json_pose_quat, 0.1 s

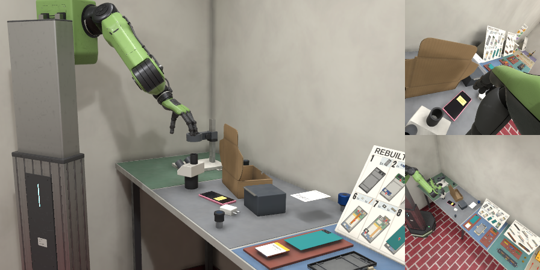R 206 -411 245, 6 -9 -99, -14 -99 8, 96, tips 15 -12 123, 21 106 124, 4 106 125, -12 107 122. Base. Camera -1278 -1239 561, 88 44 -19, 45 -89 0
{"arm": {"position": [0.206, -0.411, 0.245], "rotation": [0.041, 0.996, -0.069, 0.032], "gripper": 0.096, "thumb": [0.015, -0.012, 0.123], "index": [0.021, 0.106, 0.124], "middle": [0.004, 0.106, 0.125], "ring": [-0.012, 0.107, 0.122]}, "base": [0.000, 0.000, 0.000]}

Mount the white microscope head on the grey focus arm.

{"arm": {"position": [0.223, -0.421, 0.218], "rotation": [0.032, 0.997, -0.073, 0.006], "thumb": [0.015, -0.013, 0.123], "index": [0.021, 0.107, 0.124], "ring": [-0.012, 0.106, 0.122]}}
